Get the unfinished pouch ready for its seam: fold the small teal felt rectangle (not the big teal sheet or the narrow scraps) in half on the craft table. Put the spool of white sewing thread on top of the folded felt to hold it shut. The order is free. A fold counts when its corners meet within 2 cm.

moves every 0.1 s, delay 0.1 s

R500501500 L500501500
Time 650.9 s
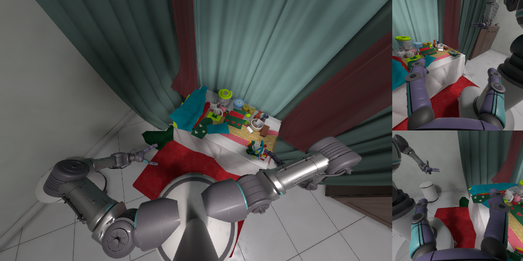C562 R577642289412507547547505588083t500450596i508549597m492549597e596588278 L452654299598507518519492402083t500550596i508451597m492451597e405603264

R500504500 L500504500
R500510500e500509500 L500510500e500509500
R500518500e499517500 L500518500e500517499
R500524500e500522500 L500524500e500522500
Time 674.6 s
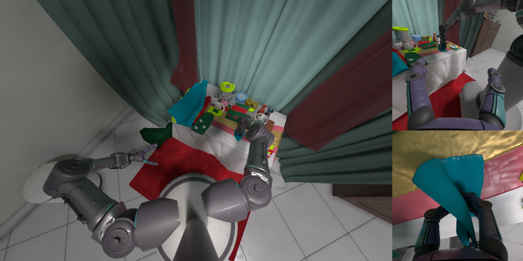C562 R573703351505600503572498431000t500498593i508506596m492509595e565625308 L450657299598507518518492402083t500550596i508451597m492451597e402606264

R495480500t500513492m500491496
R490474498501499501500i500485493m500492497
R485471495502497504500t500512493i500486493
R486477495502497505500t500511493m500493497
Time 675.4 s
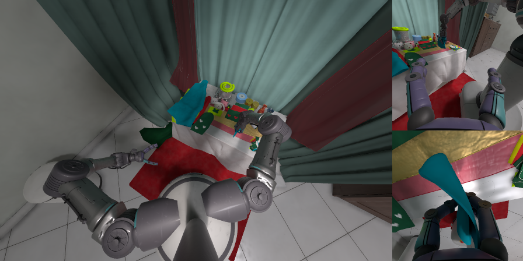C562 R567688349500600505575503433000t500498594i508506597m492509595e571608307 L450657299598507518518492402083t500550596i508451597m492451597e402606264

hold
Rt500507497i500490496m500496499
R501502501t500506497i500491496m500497499
hold
Rt500504498i500492497m500498499
Rt500503499i500493497m500499499
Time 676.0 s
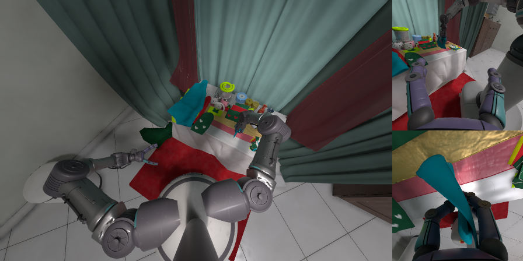C562 R567688350500600505574503433000t500498594i508506597m492510596e571608307 L450657299598507518518492402083t500550596i508451597m492451597e402606264

Rt500502500i500494498m500499500
Rt500501500m500499500
Ri500495498m500499500
Rm500499500
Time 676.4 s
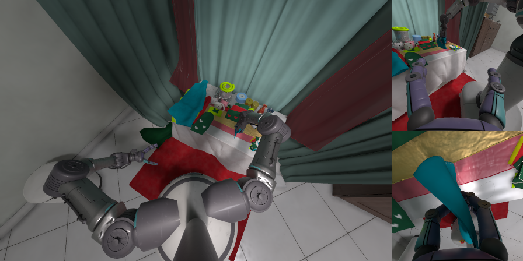C562 R567688350500600505575503433001t500497595i508506598m492511596e571608307 L450657299598507518518492402083t500550596i508451597m492451597e402606264

Rt500501500
Rt500500501i500496498m500501500
L502503500500501501500
Ri500496499 L506507500499502504500
L511512500498503507500e502501503
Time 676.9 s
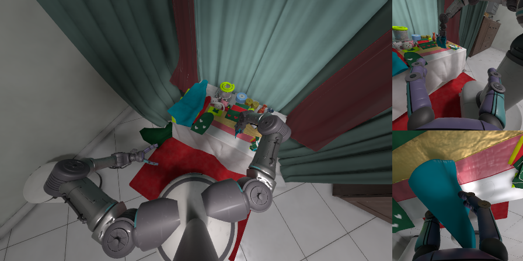C562 R567688350500600505575503433003t500496596i508506597m492513596e571608307 L451658299598508517517492402083t500550596i508451597m492451597e403607265

Rt500501499i500497499m500499500 L515516500497504510500e502502503
L518520500497504514500e505501507
L521523501498505517500e508502511
L522526502500505519500e509504512
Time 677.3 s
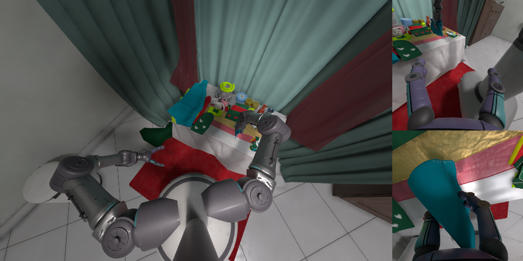C562 R567688350500600505575503433003t500495596i508506598m492513597e571608307 L458666299596527510513490401083t500550596i508451597m492451597e404607267

L523527504502504520500e508505510
L525525507505503521500e510507512
L526522511508501521500e512505513
L527517515512498520500e514504514
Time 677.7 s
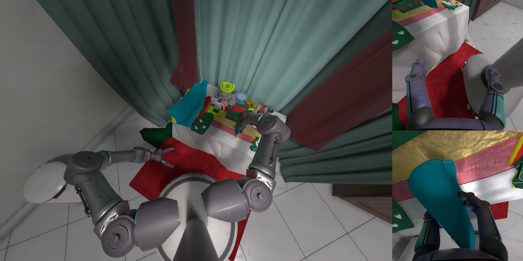C562 R567689350500600505574503433003t500495596i508506597m492512597e571609307 L468677302584554507509499400083t500550596i508451597m492451597e409610272

Re501499499 L529510520516495517500e514507513
L527504528518490514500
L522500539519481510500e516513512
L516494547519474505500e518514512
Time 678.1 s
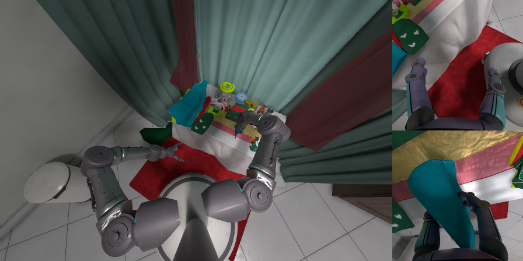C562 R569689350500600505575503433003t500495596i508506597m492512597e572609308 L481681313567568531519525405083t500550596i508451597m492451597e417614279

L513485550519469498500e517514510
L512478546520469492500e518515509
L517478533519473489500e521517509
L534488510517482490500e529525509
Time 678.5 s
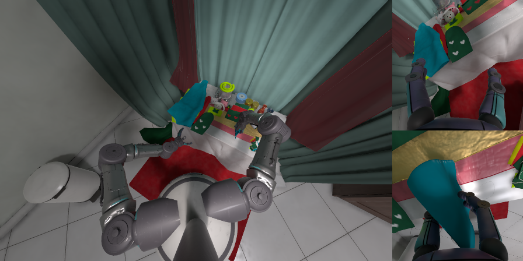C562 R567689350500600505574503433003t500495596i508506597m492512597e571609307 L486673334546550574557546433083t500550596i508451597m492451597e423620283

L550500488514493493500
L554504475511498494500
L549501473509499494500
L541497474507499494500e531522497
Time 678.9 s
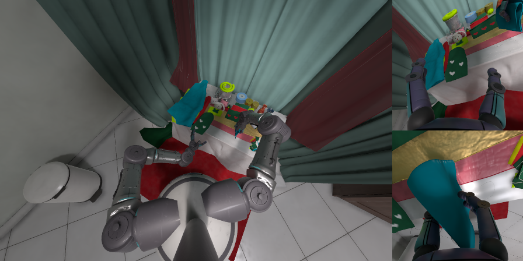C562 R567688350500600505575503433003t500495596i508506597m492512597e571608307 L507671328542529586570550449083t500550596i508451597m492451597e438632286

L532496478505498494500e525518495
L523496483503498495500e519513495
L514497489502499497500
L506499495501499498500
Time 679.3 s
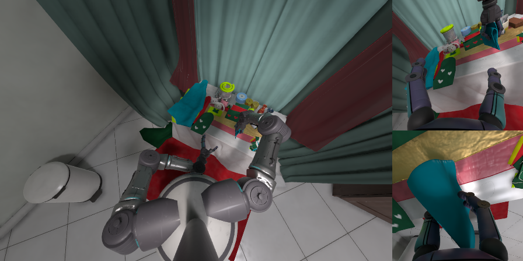C562 R567688350500600505574503433003t500495596i508506597m492512597e571609307 L520669320541520589575547454083t500550596i508451597m492451597e450640284

L502500498
hold
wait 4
L500502500
hold
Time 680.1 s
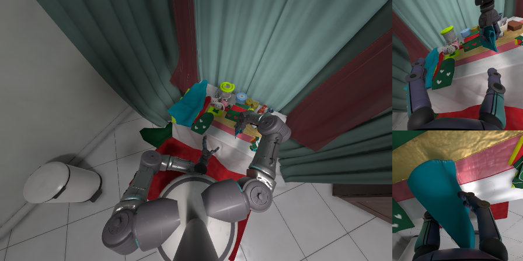C562 R567689350500600505575503433003t500495596i508506597m492512597e571609307 L521668319541519589576547455083t500550596i508451597m492451597e451641284

hold
R486491496503498504500 Lt500499500i500501500m500501500
R473482493506496508500 Lt500495500i500505500m500505500
R468482491506495510500 Lt500492500i500508500m500508500
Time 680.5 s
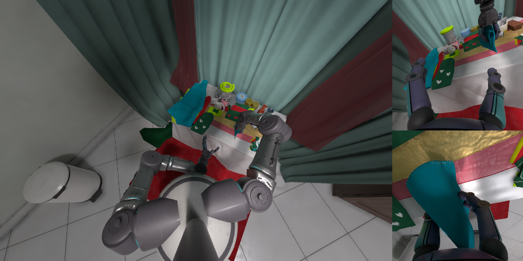C562 R565687349498600507575506434003t500495596i508506597m492512597e572606306 L521669319541519589576547455083t500550596i508451597m492451597e451641284

R466486491506494511500 Lt500490500i500510500m500510500
R464490491506494511500 Lt500489500i500511500m500511500
R463492491506495510500 Lt500491500i500511500m500511500
R463494491506495510500 Lt500493500i500511500m500511500
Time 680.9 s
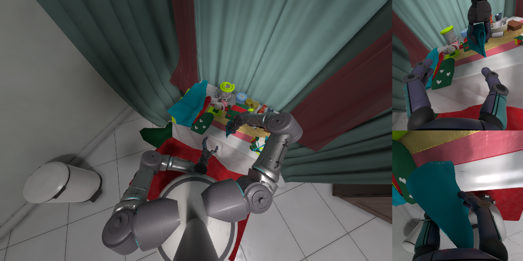C562 R549680345481597515578524442003t500495596i508505597m492512597e574599303 L521669319541519589576547455066t500539596i508462597m492462597e451641284

R463496490506494510500 Lt500495500i500510500m500510500
R462498490506494511500 Lt500495500i500504500m500504500
R465500491506495510500 Lt500494500i500504500m500504500
R479500494504497506500 Lt500501500i500504500m500504500
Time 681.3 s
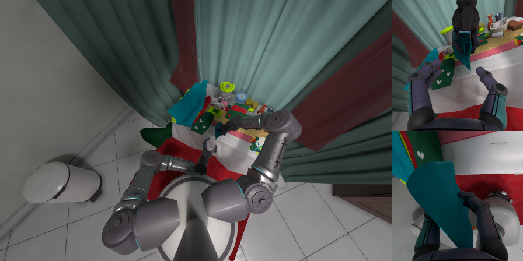C562 R532678341465591522577541452003t500495596i508505597m492512597e571597304 L521669319541519589576547455048t500532596i508473597m492473597e451641284

R493500498 Lt500486498i500515497m500515497
R499501500 Lt500501500i500501500m500501500
Lt500498500i500497500m500497500
Lt500501500i500495501m500495501
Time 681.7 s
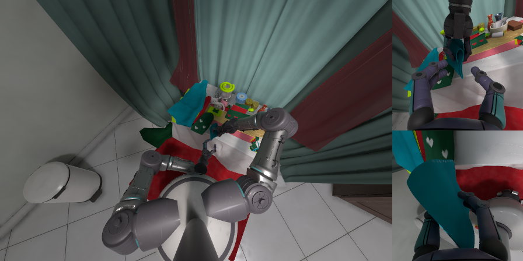C562 R527677340459588524576547456003t500495596i508505597m492512597e568596306 L521669319541519589576547455031t500524596i508482596m492482596e451641284

L501502502t500497500i500502500m500502500
L506503511t500495500
L511504519t500495500i500504500m500504500
L513504521t500490498i500507499m500507499
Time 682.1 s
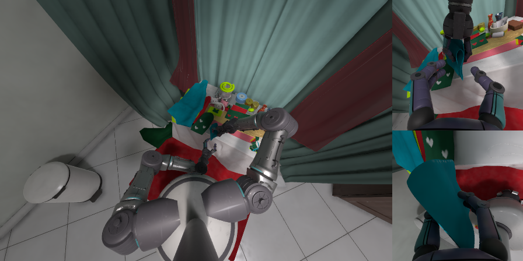C562 R527677340459588524576547456003t500495596i508505597m492512597e568596306 L522669321541519589576547455034t500524596i508479597m492479597e453641284

L513504520t500499500i500501500m500501500
L510504517t500499500
L507503512t500502500
L504502506t500501500
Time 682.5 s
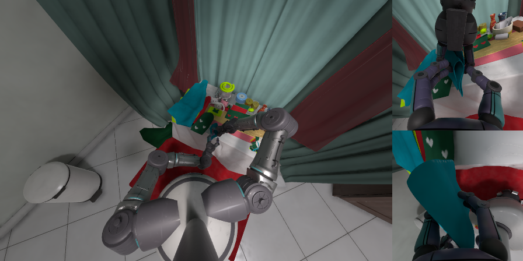C562 R527677340460588524576547456003t500495596i508505597m492512597e568596306 L527670330541519589576547455026t500519596i508482597m492482597e459640284

hold
hold
hold
L499501503t500497500i500503500m500503500
L499501505t500495500i500505500m500505500
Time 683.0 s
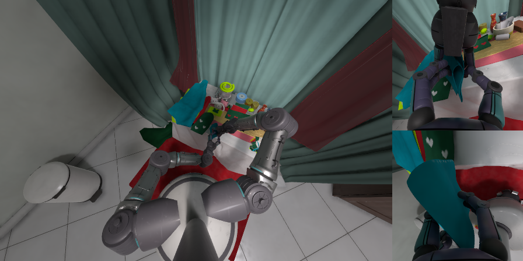C562 R527677340460588524576547456003t500495596i508505597m492512597e568596306 L528671331541519589576547455028t500520596i508481597m492481597e461640284

L499501505
L500501504t500495500i500505500m500505500
L501502503t500495500i500505500m500505500
L501502502t500495500i500505500m500505500
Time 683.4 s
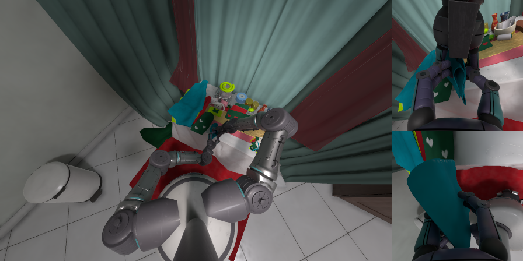C562 R527677340460588524576547456003t500495596i508505597m492512597e568596306 L528671333541519589576547455018t500515596i508486597m492486597e461640284

Lt500495500i500505500m500505500
Lt500495500i500505500m500505500
Lt500495500i500505500m500505500
Lt500495500i500505500m500505500
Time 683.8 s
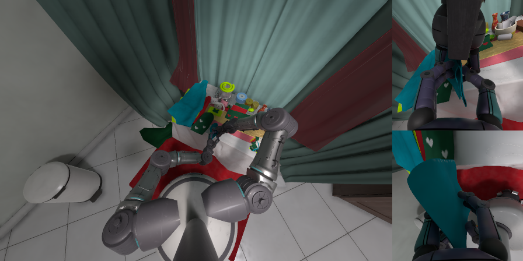C562 R527677340460588524576547456003t500495596i508505597m492512597e568596306 L528671334541519589576547455007t500509596i508491597m492491597e461640284

Lt500495500i500506500m500505500
Lt500495500i500506500m500506500
Lt500494499i500507499m500507499
Lt500493499i500508499m500508499
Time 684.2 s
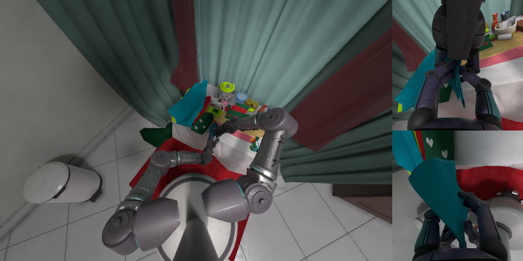C562 R527677340460588524576547456003t500495596i508506597m492512597e568596306 L528671334541519589576547455001t500507597i508494598m492495598e461640284

Lt500490495i500510496m500509496
Lt500475483i500522487m500521488
Lt500466467i500531476m500530477
Lt500465462i500533472m500532473
L500501500i500532473
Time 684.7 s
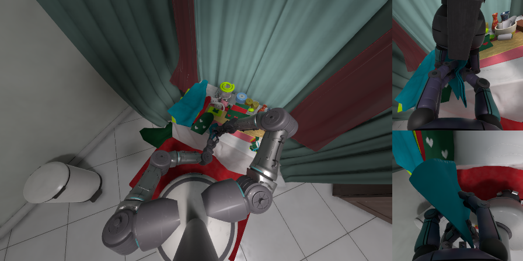C562 R527677340460588524576547456003t500495596i508506597m492512597e568596306 L528671334541519589576547455000t500505597i508496598m492497598e461640284

Lt500466464
Li500530474
Rt500501500i500499499m500501500
Rt500492501i500507500m500505500
Rt500481501i500517501m500512501
Rt500477500i500521500m500514500
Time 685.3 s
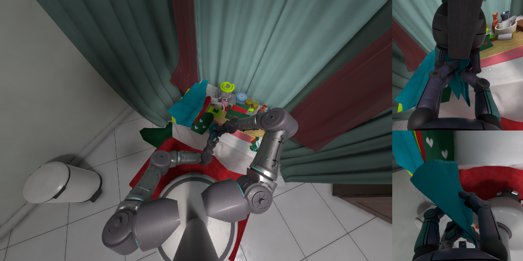C562 R527677340460588524576547456009t500492597i508508597m492515597e568596306 L528671334541519589576547455000t500504596i508498597m492498598e461640284

Ri500517499m500513499
Rm500507500
Rm500503500
hold
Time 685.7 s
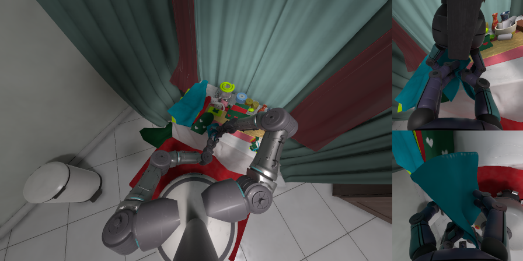C562 R527677340460588524576547456045t500472596i508527597m492529597e568596306 L528671334541519589576547455000t500504596i508498597m492498598e461640284

Rm500499500
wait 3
R500500501498499501500
R503496505495497502500
R507492507493496504500
